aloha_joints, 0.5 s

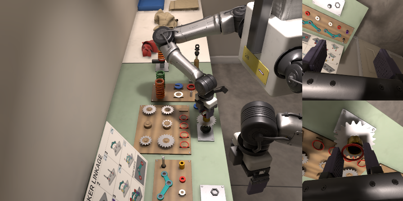R joints 77 19 -113 129 -112 77 -90, 264 -43 133, -9 -4 -100, -41 91 0, 41. L joints 4 99 10 113 103 -99 25, 371 498 433, 0 0 -100, 0 100 0, 94. Torso joints 537. Base. Camera 651 876 1040, -11 -76 -64, -98 19 -6
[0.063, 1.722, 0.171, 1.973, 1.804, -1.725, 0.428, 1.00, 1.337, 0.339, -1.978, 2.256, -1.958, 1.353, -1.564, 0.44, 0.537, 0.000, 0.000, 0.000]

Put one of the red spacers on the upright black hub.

[0.064, 1.721, 0.171, 1.973, 1.804, -1.725, 0.428, 1.00, 1.323, 0.328, -1.982, 2.236, -1.964, 1.344, -1.569, 0.32, 0.537, 0.000, 0.000, 0.000]
